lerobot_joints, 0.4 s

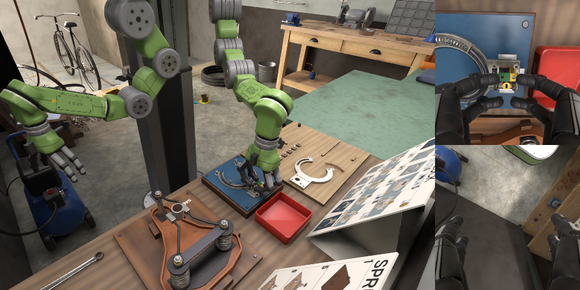R joints 92 -31 65 82 112 157 -10, 69 -525 845, 0 0 -100, 87 50 0, 126, tips 18 -74 147, 18 74 147, -18 74 147, -18 -74 147. L joints -32 29 38 33 142 121 -10, 552 -124 850, 0 -8 -100, 100 -2 0, 21, tips 18 18 131, 18 -18 131, -18 -13 128, -18 12 128. Torso joints 672. Base. Camera 838 -564 1365, -59 57 -58, 69 72 1
{"right_j1.pos": 92.1, "right_j2.pos": -31.1, "right_j3.pos": 65.1, "right_j4.pos": 82.2, "right_j5.pos": 111.6, "right_j6.pos": 157.5, "right_j7.pos": -10.4, "right_grip.pos": 100, "right_thumb_x.pos": 18.4, "right_thumb_y.pos": -73.8, "right_thumb_z.pos": 146.7, "right_index_x.pos": 18.4, "right_index_y.pos": 73.7, "right_index_z.pos": 146.7, "right_middle_x.pos": -18.4, "right_middle_y.pos": 73.7, "right_middle_z.pos": 146.7, "right_ring_x.pos": -18.4, "right_ring_y.pos": -73.7, "right_ring_z.pos": 146.7, "left_j1.pos": -32.4, "left_j2.pos": 29.2, "left_j3.pos": 38.3, "left_j4.pos": 33.2, "left_j5.pos": 142.5, "left_j6.pos": 121.3, "left_j7.pos": -9.9, "left_grip.pos": 17, "left_thumb_x.pos": 18.3, "left_thumb_y.pos": 18.4, "left_thumb_z.pos": 130.9, "left_index_x.pos": 18.4, "left_index_y.pos": -18.5, "left_index_z.pos": 130.7, "left_middle_x.pos": -18.4, "left_middle_y.pos": -12.8, "left_middle_z.pos": 128.4, "left_ring_x.pos": -18.4, "left_ring_y.pos": 12.3, "left_ring_z.pos": 128.3, "t1.pos": 671.6, "forward.pos": 0.0, "left.pos": 0.0, "turn_left.pos": 0.0}

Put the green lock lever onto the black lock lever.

{"right_j1.pos": 92.0, "right_j2.pos": -31.1, "right_j3.pos": 65.1, "right_j4.pos": 82.2, "right_j5.pos": 111.6, "right_j6.pos": 157.5, "right_j7.pos": -10.4, "right_grip.pos": 100, "right_thumb_x.pos": 18.4, "right_thumb_y.pos": -73.8, "right_thumb_z.pos": 146.7, "right_index_x.pos": 18.4, "right_index_y.pos": 73.6, "right_index_z.pos": 146.7, "right_middle_x.pos": -18.4, "right_middle_y.pos": 73.6, "right_middle_z.pos": 146.7, "right_ring_x.pos": -18.4, "right_ring_y.pos": -73.6, "right_ring_z.pos": 146.7, "left_j1.pos": -32.3, "left_j2.pos": 29.2, "left_j3.pos": 37.4, "left_j4.pos": 33.4, "left_j5.pos": 143.2, "left_j6.pos": 120.1, "left_j7.pos": -9.3, "left_grip.pos": 5, "left_thumb_x.pos": 18.3, "left_thumb_y.pos": 15.1, "left_thumb_z.pos": 129.0, "left_index_x.pos": 18.4, "left_index_y.pos": -12.7, "left_index_z.pos": 127.9, "left_middle_x.pos": -18.4, "left_middle_y.pos": -12.7, "left_middle_z.pos": 128.5, "left_ring_x.pos": -18.4, "left_ring_y.pos": 12.1, "left_ring_z.pos": 128.3, "t1.pos": 671.6, "forward.pos": 0.0, "left.pos": 0.1, "turn_left.pos": 0.0}
